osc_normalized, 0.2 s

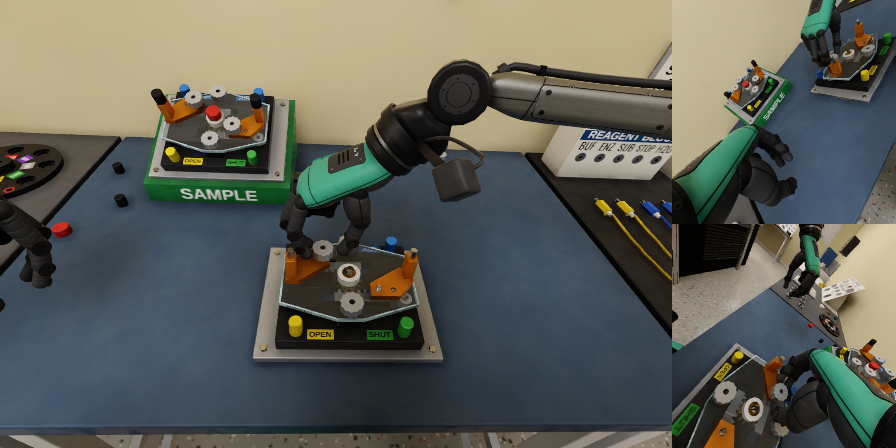R 442 -100 80, 1 3 -100, 27 96 3, 29, tips 14 25 124, 24 69 125, 6 69 126, -10 40 66, -22 39 60. L 428 205 109, 0 0 -100, -77 64 0, 21, tips 15 -28 125, 24 -65 126, 6 -64 126, -10 -40 66, -22 -39 60. Base. Head -16 32. Camera 176 -24 379, 69 -23 -69, -26 -96 6

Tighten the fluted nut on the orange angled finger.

[0.000, 0.000, 0.000, 0.000, 0.000, 0.000, 0.39, 0.000, 0.000, 0.000, 0.000, 0.000, 0.000, 0.000, 0.000, 0.000, 0.000, 0.000, 0.000, 0.000, 0.000, 0.000, 0.000, 0.000, 0.000, 0.000, 0.000, 0.000, 0.55, 0.000, 0.000, 0.000, 0.000, 0.000, 0.000, 0.000, 0.000, 0.000, 0.000, 0.000, 0.000, 0.000, 0.000, 0.000, 0.000, 0.000, 0.000, 0.000, 0.000]
